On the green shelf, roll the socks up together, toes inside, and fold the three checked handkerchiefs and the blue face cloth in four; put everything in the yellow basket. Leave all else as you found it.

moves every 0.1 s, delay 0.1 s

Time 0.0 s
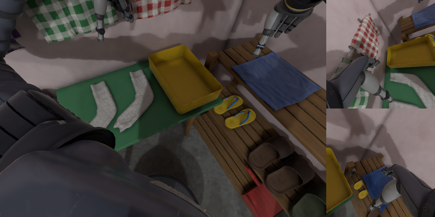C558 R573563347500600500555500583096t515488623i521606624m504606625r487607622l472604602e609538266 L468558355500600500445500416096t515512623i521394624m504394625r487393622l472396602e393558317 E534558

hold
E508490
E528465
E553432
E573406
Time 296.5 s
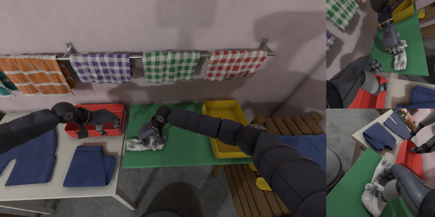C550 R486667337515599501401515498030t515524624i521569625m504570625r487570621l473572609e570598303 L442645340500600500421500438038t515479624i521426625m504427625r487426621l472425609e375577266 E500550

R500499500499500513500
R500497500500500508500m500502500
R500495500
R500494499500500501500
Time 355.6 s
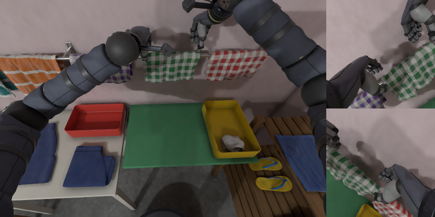C550 R533567388498599510480490598045t515517624i521577626m504577626r487577621l473579609e595555311 L487569379505584554493554416046t515483624i521423625m504423625r487423621l472420610e414576306 E500550

L501499500
hold
hold
R500503501 L500503502
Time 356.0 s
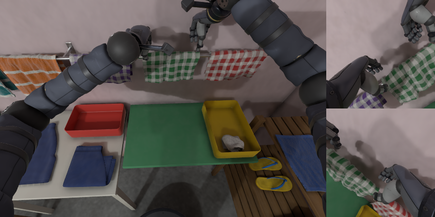C550 R533566388498599510481489598045t515517624i521577626m504577626r487577621l473579609e594555311 L487569380504584555493555417046t515483624i521423625m504423625r487423621l472420610e414576306 E500550

R500506501 L500506504
R500510501 L500509506
R500513501 L500511507
R500514502 L501512507
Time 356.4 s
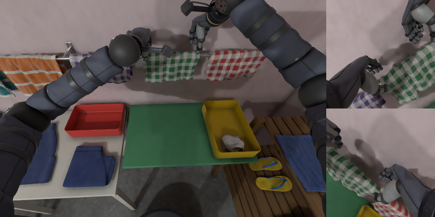C550 R533570389498599510481489598045t515517624i521577626m504577626r487577621l473579609e594556311 L487572382504584555494555417046t515483624i521423625m504423625r487423621l472420610e414577306 E500550

R500514502 L501512507
R500514501 L501511507
R500513501 L501511507499500501500
R500510501 L501509506e500500500
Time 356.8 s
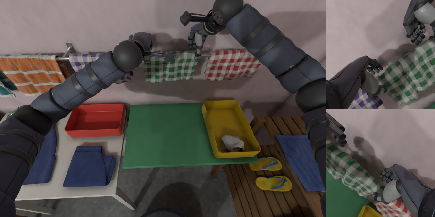C550 R533576390498599510481489598045t515517624i521577626m504577626r487577621l473579609e594560310 L487577385504584554493555416046t515483624i521423625m504423625r487423621l472420610e415580305 E500550

R500508501 L500506504500500500500e499499500
L499503502
hold
hold
